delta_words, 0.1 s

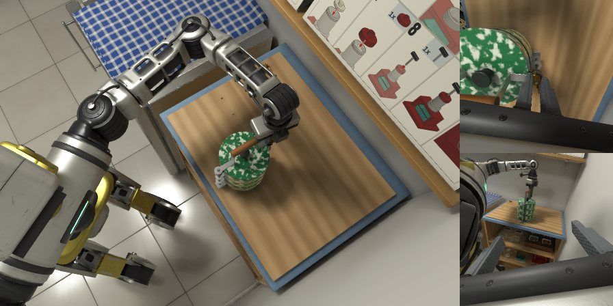R -362 742 -168, 72 14 68, 68 -37 -63, 110. L 105 871 339, 0 100 0, 92 0 40, 13. Base. Camera 1055, 0 95 32, 100 0 0

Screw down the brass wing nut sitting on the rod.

R right 0 L right 1 cw 1 close 12 B500500500
